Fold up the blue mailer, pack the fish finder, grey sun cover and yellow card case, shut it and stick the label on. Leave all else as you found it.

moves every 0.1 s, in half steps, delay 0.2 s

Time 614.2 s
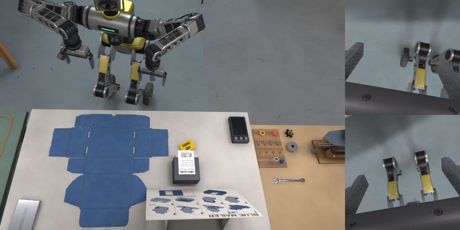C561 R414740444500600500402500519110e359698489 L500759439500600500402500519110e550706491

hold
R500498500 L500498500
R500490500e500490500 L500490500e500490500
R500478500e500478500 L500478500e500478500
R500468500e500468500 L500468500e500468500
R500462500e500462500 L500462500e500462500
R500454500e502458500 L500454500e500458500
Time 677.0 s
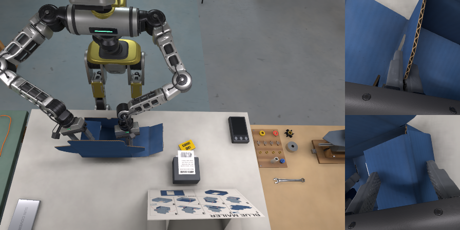C561 R427775358541585467409542497070e344717413 L477789361511592462403502477002e534716409

R490548500501500534500
R486560501503500534490e543508476
R478570501503500532490
R474576501503502528490
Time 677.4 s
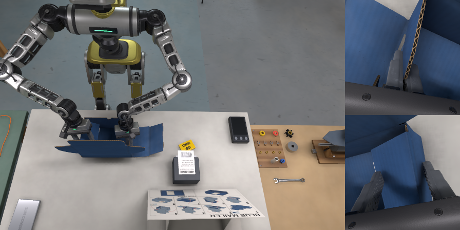C561 R427778357522591465403522496059e351716408 L477789361510592462403502477002e534716409

R500506494502500500490 L500504496502500500500
R500504494502500496490
R500508494500500504490
R500508502500500508490
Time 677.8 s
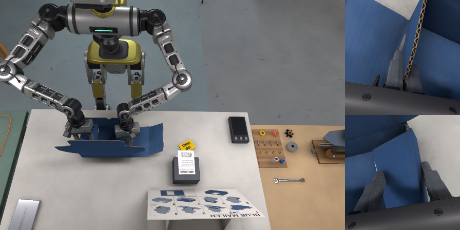C561 R427778357517592464401516496055e353715406 L477789361510592462403502478002e534716409

R500508502500500506490
R500508502502500506510 L498504500500500500508
R500504502504500496509
R500502502505500484504
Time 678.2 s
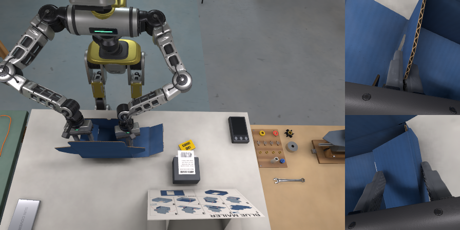C561 R427778356517591463402517496054e353716407 L477789360511592463403502477002e534716409

R498498502505498476500 L498508500
R500494500505498474500 L500510500
R500494498505500484500 L500512498
R500498498502500494500 L500514496
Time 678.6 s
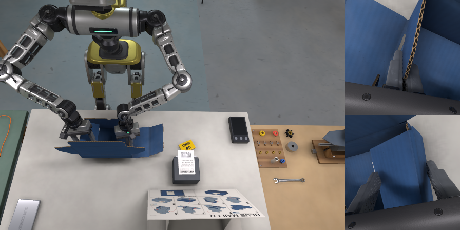C561 R428778357528590466404528495068e350717409 L477789360511592462403502477003e534716409

L502516494
L502518492500500500508
L504518490
L504518490
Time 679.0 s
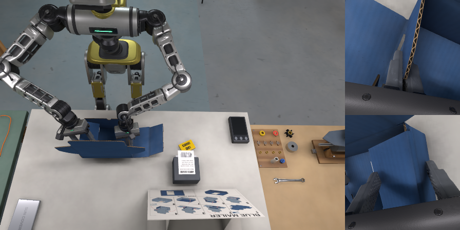C561 R428777357535588468407535496069e347717411 L477789360511592463403502477003e533716409

L504518490
L504518490
hold
hold
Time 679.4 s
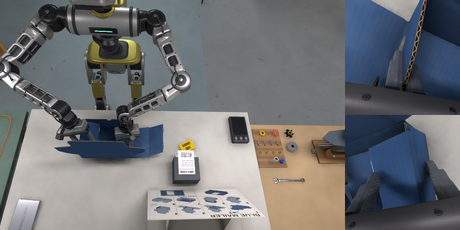C561 R428777357534588468406535496069e347717411 L477790358511592463403503477003e533716409

hold
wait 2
R500502496
Re502494496
hold
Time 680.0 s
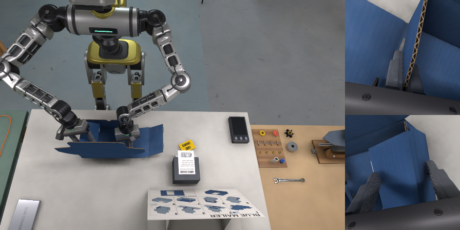C561 R428777357534588468406535496069e347717411 L478790358511592463403503477003e532716409

hold
R500506496500502504500 L502514498500500502490
R500512498500502508497
R498520498499502516500 L502516498
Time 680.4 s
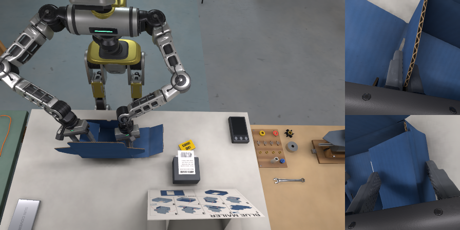C561 R427777357534588468406535496068e347716411 L478790358511592463403503477003e532716409

R496526498499500520493 L502518498
R496528498499500520500
R498526500499500518500
R498516498
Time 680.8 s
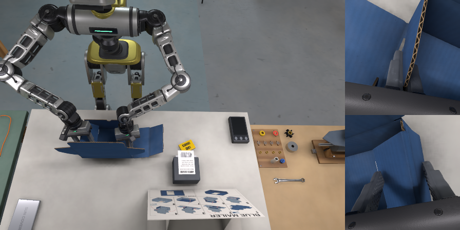C561 R427781357523591467403523496059e351717408 L478790358511592463403503477002e532716409

R498506498502500504500
hold
R500502498500500500495
hold
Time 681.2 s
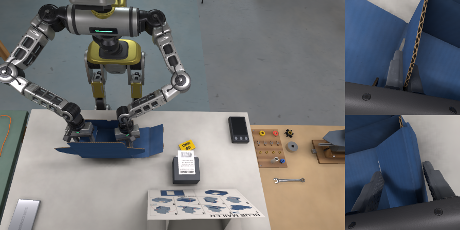C561 R427783357517593467401517497059e354718406 L478790358511592463403503477002e532716409

hold
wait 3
R496514498500500510500
R492526498499500520490
R490528498499500520500
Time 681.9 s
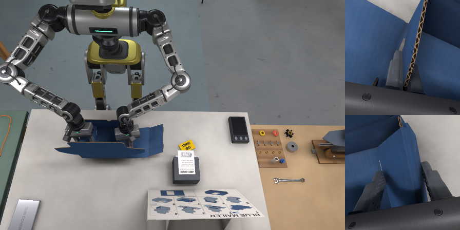C561 R427783357517593467401517497055e354718407 L478790358511592463403503477002e532716409

R488524498499500516487
R488516498502500512500
R488512500502500510490
R482510499502500510500
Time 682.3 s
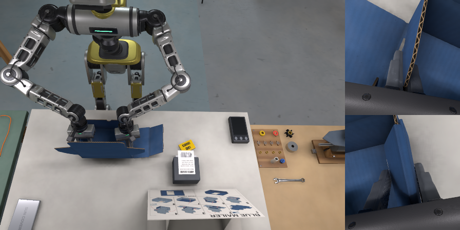C561 R425787357505594465400504497036e359719405 L478790358511592463403503477002e532716409

R480508499502500508490 L502518498500500502500
R478504499502500506490
R482502497502500506490
R486502497502502506490
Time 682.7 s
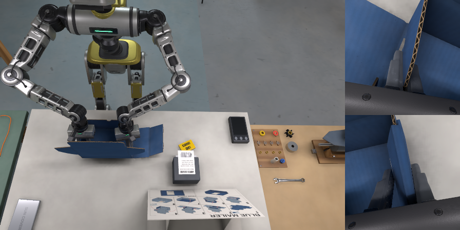C561 R423788357501594465400500496027e359718404 L477790358511592463402503478002e532717409

R492502498502500504490
R492500498502500504491
R496502498502500504493
R498502498500500504494
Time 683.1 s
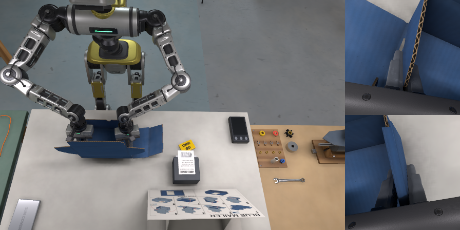C561 R421787357500594466400499497014e358718405 L477790358510592462402502479002e533717409

R500502498500500502495
R500502498500500502495
hold
hold
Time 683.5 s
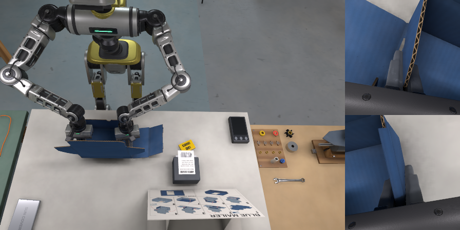C561 R421787356500594466400499497009e358718405 L477790358510592462402502479002e533717409

hold
hold
R502510498500500502508e506496496 L504516498500498500520
R502518500
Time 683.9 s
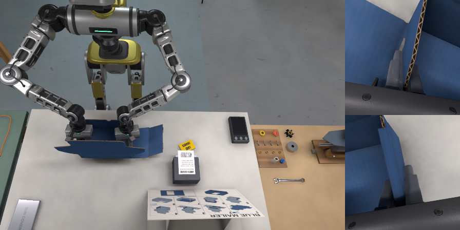C561 R421787356500594466400499497009e358718405 L477790358510592462402502479002e533717409

R502524500500500504508
R502532500 L506510498
R502538500 L504468498
R500542502502500504508 L506420498
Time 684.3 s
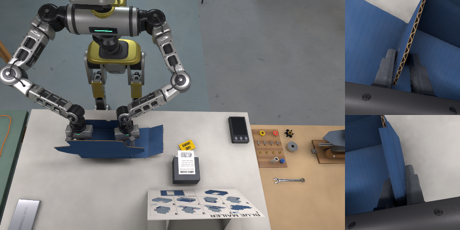C561 R421788356500594465400499497011e358718405 L477790358511592462402502478022e532716409

R498542502 L510392496e528442499
L522396497502500502508e534442505
L552424498504510512500e571456537
R500538502500500504500 L584458499503520522500
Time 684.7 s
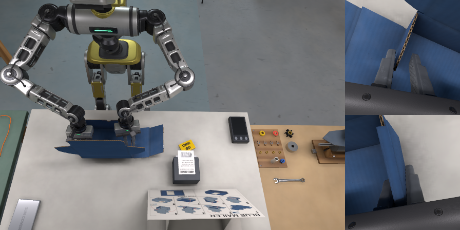C561 R421789356501594466400499497011e359718405 L479775358510592462402502478022e537709409

L602480500503522526500
L604492502503522528497
L604504502501516532496
L604516500500508538497
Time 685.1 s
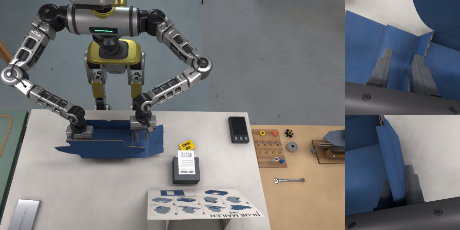C561 R421789356500594467400499497011e359718404 L495763359493593463401488490030e555703422

L598530500500504544500
L586542499500502546497
L542568496498500542500
R500536500 L496588494497500536497
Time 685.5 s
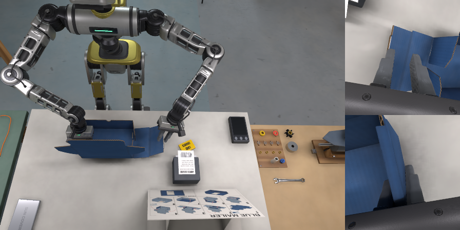C561 R421789356500594467400499497011e359718404 L517766360464586465408460497024e568704442

L484564497499500520500e488532490
L492522498500500506497
hold
L498504498502500500497
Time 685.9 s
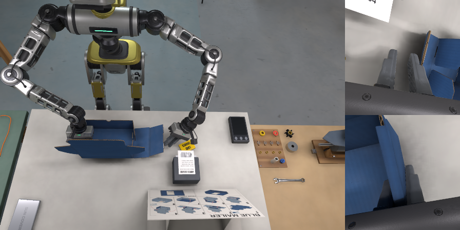C561 R421790356500594467400499497011e359718404 L522780360443574464421438498018e568712444

hold
L500504496500500500497
hold
L500502498502500500497
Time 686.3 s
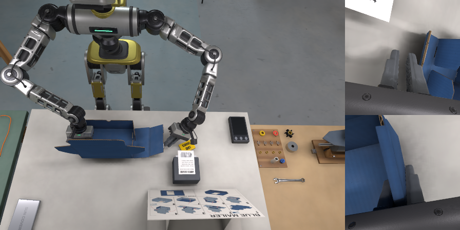C561 R421790356500594467400499497011e359718404 L521780360443574464421438498012e567712444

hold
hold
hold
L476502495
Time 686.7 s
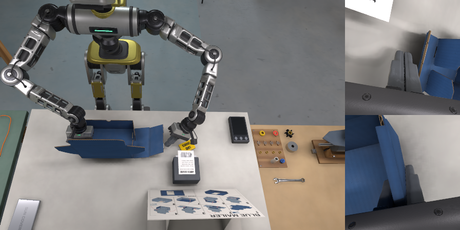C561 R421790356500594467400499497011e359718404 L521780360443574464421438497000e568712444

L450500494
L442498494
L446496494502500498500
L442494494
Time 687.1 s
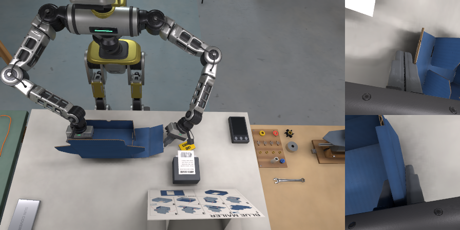C561 R421790356500594467400499497011e359718404 L516780360443574464421438498000e567712443

L438490493502502502509
L448484494500500500500
L456476496500500500524e497484486
L458474496e497482486
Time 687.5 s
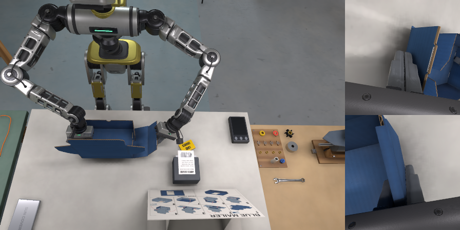C561 R421790356500594467400498497011e359718404 L504777359443574465421439497001e565712439

L462474496502500500521
L466478497502500502500
L468482495500500504516
L464490495500500506500
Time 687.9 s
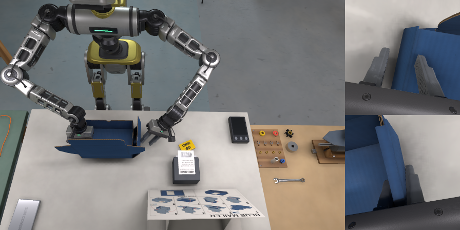C561 R421790356500594467400498497011e359718404 L495771359444575464421439497046e564709435

L460496494500500506508
L454506494
L450514494500500504500
L450520496
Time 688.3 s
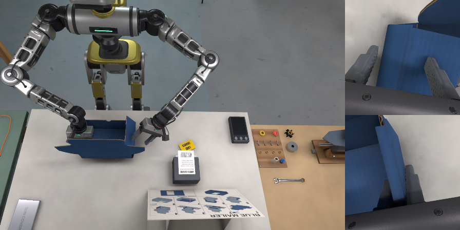C561 R421790356500594467400498497011e359718404 L487768359441572464423436497070e562709433

L452520496e477508473
L468514497e485502481
Le494498492
hold
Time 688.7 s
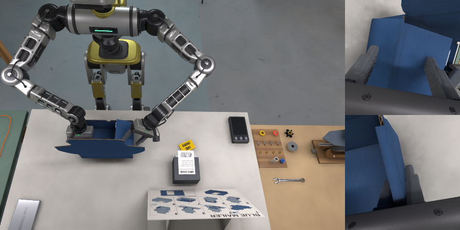C561 R421790356500594467400498497011e359718404 L476771358440571464424435497070e558711427

hold
L496510498503502486500
L492514496503502472503
L492518496503500468500
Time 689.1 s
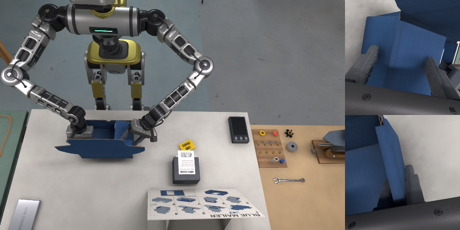C561 R421790356500594467400498497011e359718404 L475771358440571464425434497070e557711426

L496520496501500468497
L498524496501500468500
L500528496501500466493
L502532496501500466500
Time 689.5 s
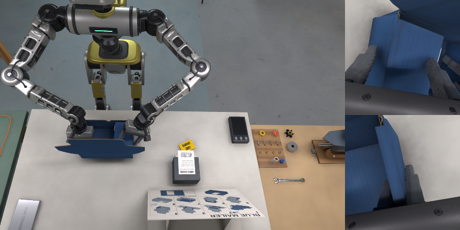C561 R421790356499594467400498497011e359718404 L474774358456583465412453497071e552708420

L504538496503500468492
L508544496503500468500e459498470
L510548498501500470490
L512538496501500476488
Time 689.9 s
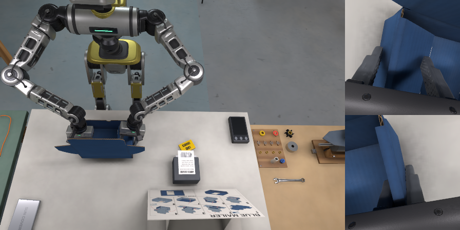C561 R421790356499594467400498497011e359718404 L474780358478591466403476497057e544707413

L512530498503500484486
L514518497500500488500
L508510496500500490490
L514504497502500492500
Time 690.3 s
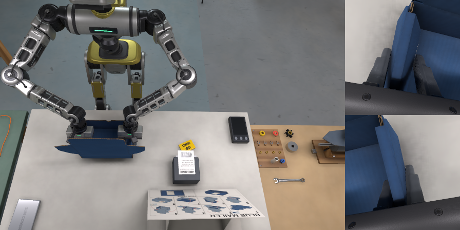C561 R421790356499594467400498497011e359718404 L477787358496594466400494496033e537708409

R500534500 L514500497502500496490
L516498497
L508496496
hold
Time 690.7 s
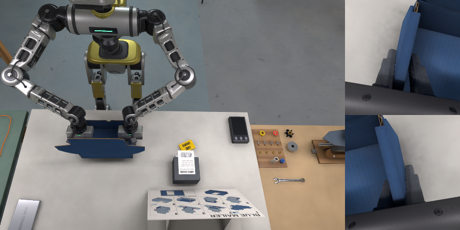C561 R421790356499594467400498497011e359718404 L479788358500594467400499496017e537708409

L506498494
L506500494500500498492
L506500494500500498492
L500498494498500500495
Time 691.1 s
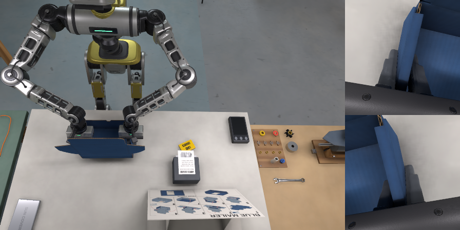C561 R421790356500594467400499497011e359718404 L479787359500594467400499497016e537708409

L500498496498500500495
L500498496500500500495
hold
hold
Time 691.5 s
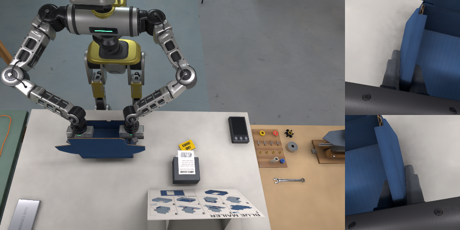C561 R422790356500594467400499497011e359718404 L480787359502594467400500496009e537707409

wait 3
L498510496500500502508
L498520496
L498526496
L498534496
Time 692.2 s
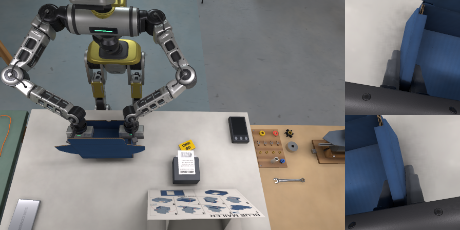C561 R422790356500594467400498497011e360718404 L480787359502594467400500496009e537708409

L498540498502502500508
L498542500
L498540500
hold
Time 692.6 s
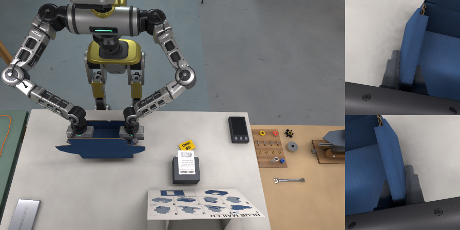C561 R422790356499594467400498497011e360718404 L480789358502594466400500496010e537709409

L498538500
hold
hold
R498534500496500502525 L498538500500500500525
hold
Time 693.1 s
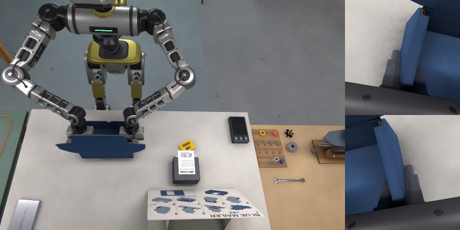C561 R422790356499595467400498497010e360719404 L480790358502594467400500496009e536709409

hold
hold
R496518500 L498520498498500498500e494502498
R496488500 L498492498e502486498
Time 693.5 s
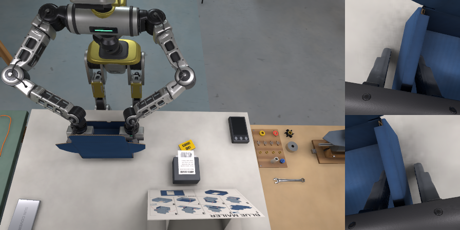C561 R422790356500594467400499497035e360719404 L480790358501595467400499496034e537710409

R496474500496500502500 L498478498
R498478498 L498482500
L500494502
hold
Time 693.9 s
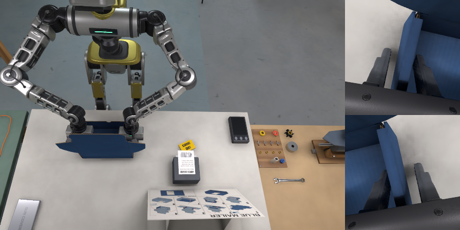C561 R421787356499595467400498497035e358717404 L480787358501595467400500497034e537707409

hold
hold
hold
L500504500
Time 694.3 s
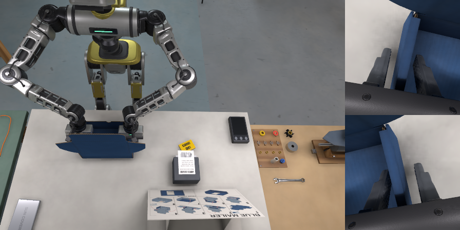C561 R421786356499594466400498497035e358717404 L480786358501594467400500496034e537707409

hold
hold
hold
R500464502 L500462500
R500426502 L500422500
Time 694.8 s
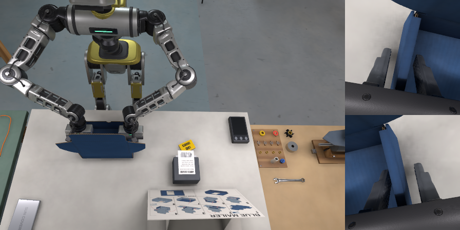C561 R421786356499594466400498497035e358717404 L480787358502594467400500496034e537707409

R500412500e488454494 L502406500e516448503
R496416502502498502500 L508410502500500500540
R478422511506492502500 L532422509502500500540
R457434526510484502500 L561440518502500500540
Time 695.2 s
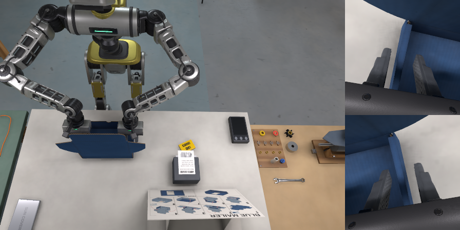C561 R421773357499594466400498497035e356710403 L480773358501594466400500496034e540700409

R432458541518474505500 L589470526502500500535
R412482553524464507500 L609498530504498500500
R400496560526462509500 L617510533504498500500
R397500562526462509500 L617512533504498500500
